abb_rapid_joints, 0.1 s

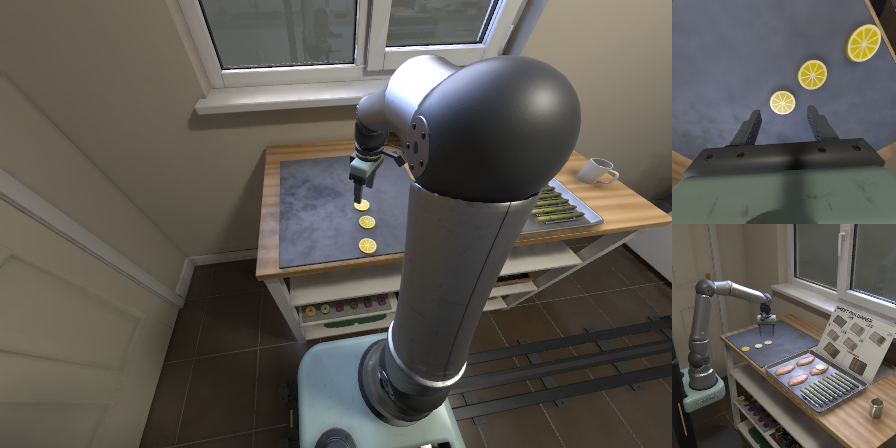R joints -15 10 -18 108 3 63 125, 476 -13 75, 0 0 -100, -77 64 0, 66. Torso joints 352. Base. Head -8 51. Camera 8 139 518, 63 -9 -77, -15 -99 0
MoveAbsJ [-14.5,10.0,-18.0,107.9,3.3,62.8,124.8], vmax, fine, tool0;
g_MoveTo 66.2;
Set_torso [351.7];
Set_base [0.0,0.0,0.0];
Set_head [-8.4,50.7];

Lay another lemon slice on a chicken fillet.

MoveAbsJ [-14.4,10.7,-18.0,108.5,3.6,61.7,124.5], vmax, fine, tool0;
Set_base [0.0,-0.2,0.0];
